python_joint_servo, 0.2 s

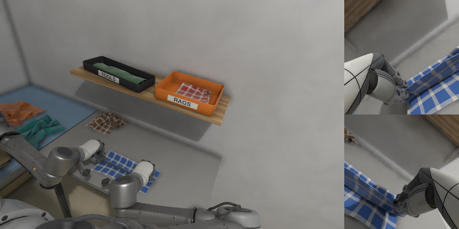R joints 49 49 -98 125 -17 -86 111, 532 -127 58, 37 0 -93, 93 1 37, 0, tips 17 44 135, 26 54 136, 6 51 135, -11 51 131. L joints 43 42 -90 123 -17 -90 103, 530 93 57, 37 1 -93, -93 -1 -37, 0, tips 17 -42 135, 26 -52 135, 6 -51 136, -12 -52 131. Torso joints 762. Base. Camera 62 -352 752, 78 25 -57, 38 -91 13
right.servo_j([0.853, 0.851, -1.717, 2.183, -0.291, -1.500, 1.930])
right.gripper.move(0.000)
right.move_thumb(0.017, 0.044, 0.135)
right.move_index(0.026, 0.054, 0.136)
right.move_middle(0.006, 0.051, 0.135)
right.move_ring(-0.011, 0.051, 0.131)
left.servo_j([0.747, 0.727, -1.577, 2.145, -0.300, -1.573, 1.791])
left.gripper.move(0.000)
left.move_thumb(0.017, -0.042, 0.135)
left.move_index(0.026, -0.052, 0.135)
left.move_middle(0.006, -0.051, 0.136)
left.move_ring(-0.012, -0.052, 0.131)
torso.move(0.762)
base.move(0.000, 0.000, 0.000)

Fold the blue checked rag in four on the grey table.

right.servo_j([0.835, 0.838, -1.739, 2.169, -0.337, -1.516, 1.945])
right.move_thumb(0.020, 0.069, 0.125)
right.move_index(0.022, 0.042, 0.131)
right.move_middle(0.006, 0.044, 0.132)
right.move_ring(-0.011, 0.052, 0.131)
left.servo_j([0.723, 0.724, -1.597, 2.127, -0.359, -1.558, 1.810])
left.move_thumb(0.020, -0.067, 0.125)
left.move_index(0.021, -0.039, 0.130)
left.move_middle(0.006, -0.044, 0.132)
torso.move(0.760)
